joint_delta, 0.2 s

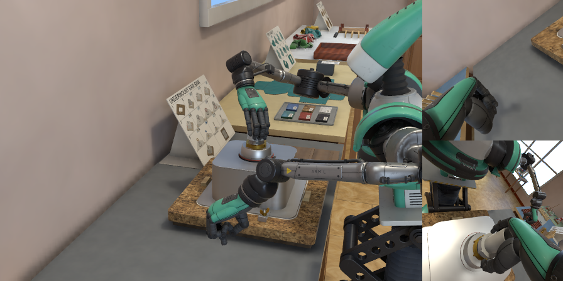R joints 98 30 -67 88 122 -96 -65, 447 -29 1014, 0 1 -100, -64 77 0, 64, tips 15 7 125, 21 86 126, 4 87 125, -12 86 121, -27 88 109. L joints 62 114 -59 130 76 -43 36, 421 415 903, 1 0 -100, -100 -9 -1, 0, tips 22 -44 81, 17 -48 125, 6 -43 75, -10 -40 66, -22 -38 60. Torso joints 189. Base. Camera 168 1330 1513, 28 -89 -36, -95 -30 0

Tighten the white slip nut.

R505474491466512457440491t500504500i500496500m500495500r500495500l500495501 L498498498500496501502500t500500500i500500500m500500500r500500500l499500501 T501 B500500500
